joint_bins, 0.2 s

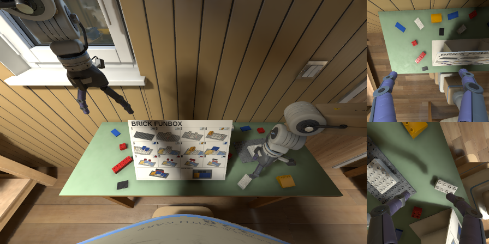R joints 93 49 -117 118 -67 -11 7, 316 -317 81, 2 0 -100, -86 50 -2, 77, tips 0 -47 146, 0 47 146. L joints 137 25 -124 96 -75 40 -116, 400 253 345, 0 0 -100, 0 -100 0, 126, tips 0 75 146, 0 -74 147. Torso joints 556. Base. Head 0 48. Camera 97 -1 624, 67 0 -74, 0 -100 0

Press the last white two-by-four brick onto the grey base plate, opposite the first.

119 120 126 151 128 109 200 155 128 128 128 128 128 128 128 128 128 128 128 128 128 255 128 128 128 128 128 128 128 128 128 128 128 128
